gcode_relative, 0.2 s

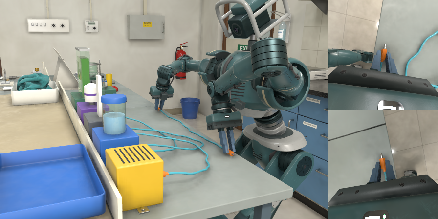R 268 -412 18, -1 -42 -91, -100 0 1, 14. L 259 218 17, 1 42 -91, 100 -2 0, 14. Base. Camera 823 1032 393, -36 -90 -24, -93 37 1

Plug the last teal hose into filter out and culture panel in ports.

T1 G91 G1 X0.1 Y-1.0 Z-0.2 A0.0 B0.0 C0.0 S0.5
T2 G91 G1 X0.0 Y0.0 Z0.0 A0.0 B0.0 C0.0 S0.5
